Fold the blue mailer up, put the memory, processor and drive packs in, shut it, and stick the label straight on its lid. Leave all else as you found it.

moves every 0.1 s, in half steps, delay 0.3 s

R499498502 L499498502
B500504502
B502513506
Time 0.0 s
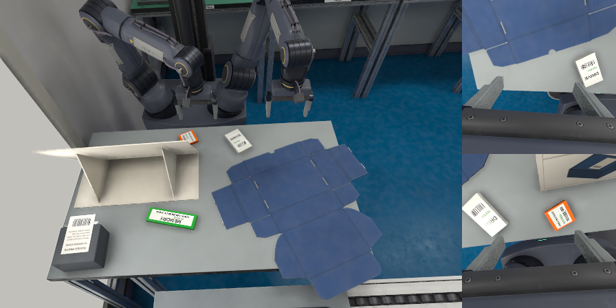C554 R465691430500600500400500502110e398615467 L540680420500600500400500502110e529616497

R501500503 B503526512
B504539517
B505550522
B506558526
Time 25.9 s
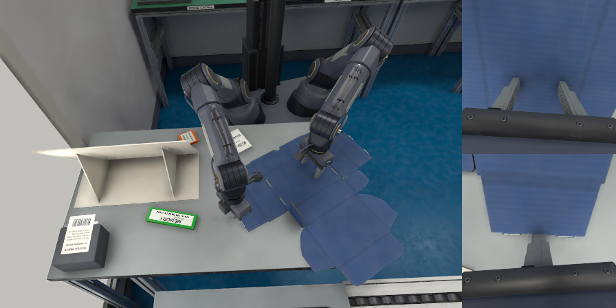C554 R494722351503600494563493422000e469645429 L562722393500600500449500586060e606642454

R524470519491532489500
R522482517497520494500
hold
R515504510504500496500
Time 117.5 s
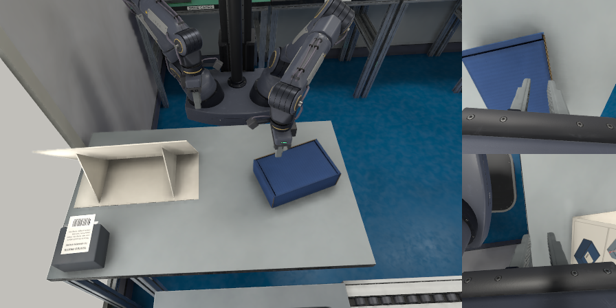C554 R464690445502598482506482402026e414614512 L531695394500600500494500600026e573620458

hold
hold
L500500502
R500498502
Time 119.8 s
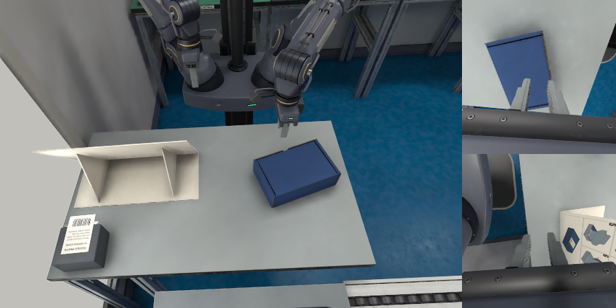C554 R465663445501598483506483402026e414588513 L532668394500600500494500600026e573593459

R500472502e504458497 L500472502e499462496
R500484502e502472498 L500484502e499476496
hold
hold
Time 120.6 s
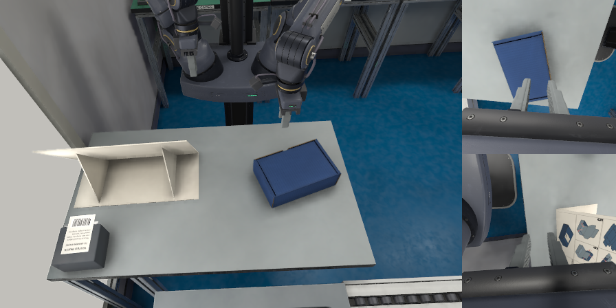C554 R465654445501598483506483402026e414578512 L532659393500600500494500600026e573584458

B517499495
B533498491
B546497488
B556497485
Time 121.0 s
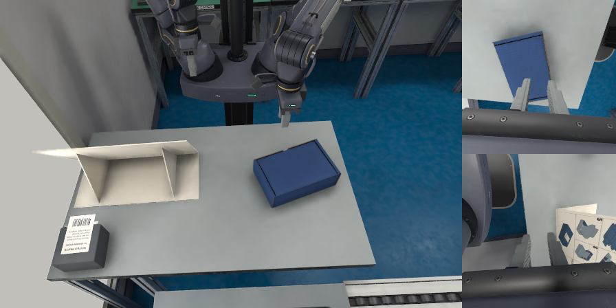C554 R464654443501598482505482402026e414578510 L531658392500600499495501600026e572584455

B558496484
B558496484
B551497486
B540498489
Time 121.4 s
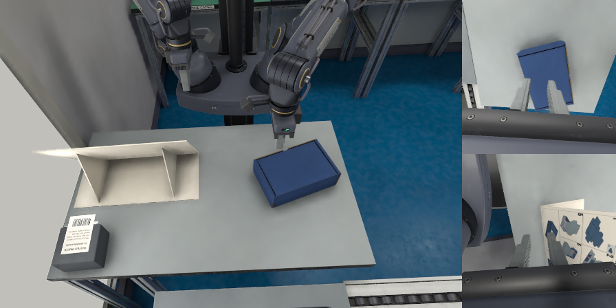C554 R459654422500598483501483402026e412577492 L524659368500600500499500600026e568584431

B525498492
B510499497
hold
hold
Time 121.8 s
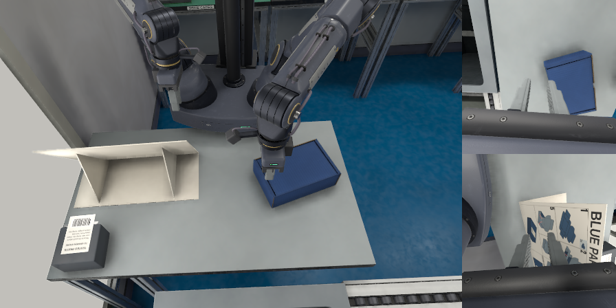C554 R454654405500599483498483401026e409578478 L517659349500600500502500600026e563583412

hold
hold
hold
hold
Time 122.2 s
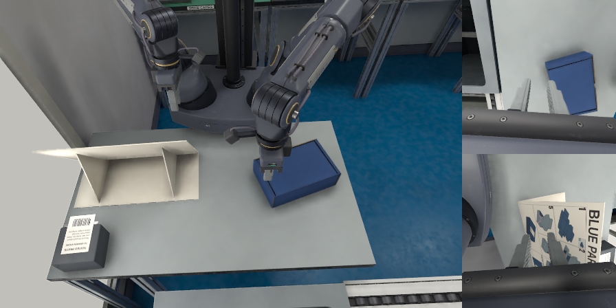C554 R454654406500598482498482402026e409578477 L517658350500600500502500600026e563583411

hold
L471506501514482515500
L442512499529462532500
L431514496537454538500
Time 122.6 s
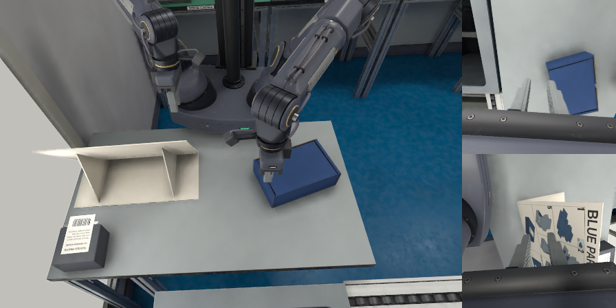C554 R454654406500598483498483402026e409578477 L517659349500600500502500600026e563584411

L429512498537454538500
L429510498537454538500
L429508496537456538500
L430508494537456538500
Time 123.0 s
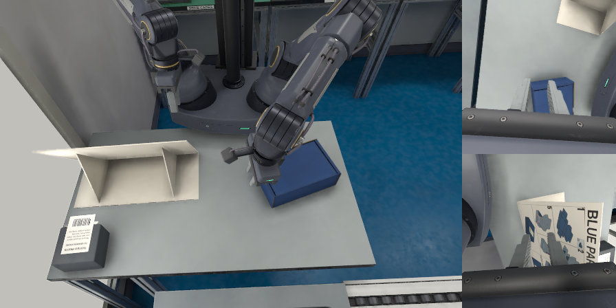C554 R454654406500598483498483402026e409578477 L504662348473594519476474594026e562590401

L428508492537454540500
L429506490535454538500
L429506488535452538500
L427508488537452538500
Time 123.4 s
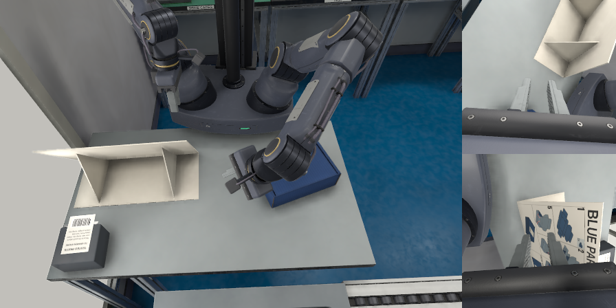C554 R454654406500598483498483402026e409578477 L489664347442576529460442571026e564598394

L422508487537454540500
L415510485535454538500
L407512483534454536500
L388518484532456535500
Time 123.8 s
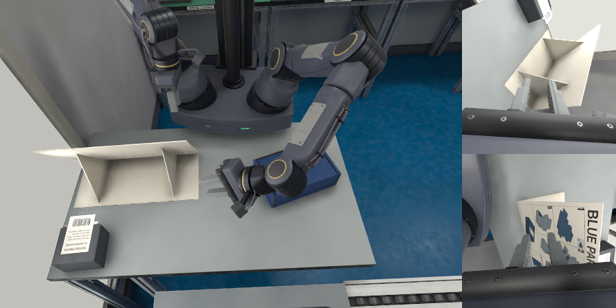C554 R454654406500598483498483402026e409578477 L473665344415549521461416537026e568606388

L376524485529462532500
L369528491521474524500
L368530495510484514500
L368530500
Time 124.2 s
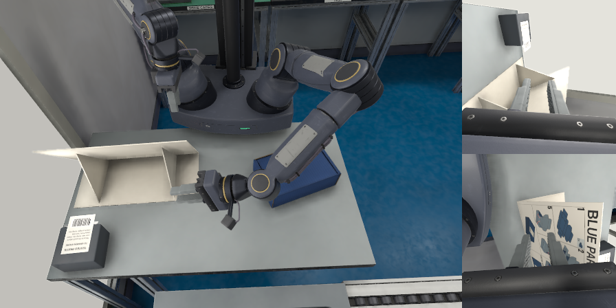C554 R454654406500598483498483402026e409578477 L451669340403523502477403506026e566622379

L368530502500498500500
L366532502
L369534504
L377544512
